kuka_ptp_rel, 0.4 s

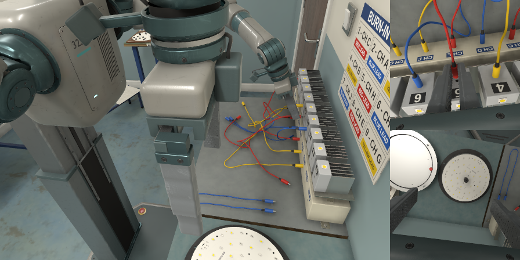R joints -22 132 31 121 -55 73 -135, 463 -331 474, 0 0 -100, 0 100 0, 128. L joints 75 48 -93 107 54 -68 66, 670 267 159, 41 -1 -91, 1 100 0, 11. Torso joints 830. Base. Camera 522 -538 720, -22 75 -62, 97 21 -9

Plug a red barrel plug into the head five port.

R: PTP_REL {A1 -0.16, A2 0.06, A3 0.01, A4 -0.16, A5 0.01, A6 -0.02, A7 -0.09}
L: PTP_REL {A1 0.17, A2 -0.87, A3 0.32, A4 -2.37, A5 0.91, A6 0.54, A7 -1.58}
L: GRIP(0.0)
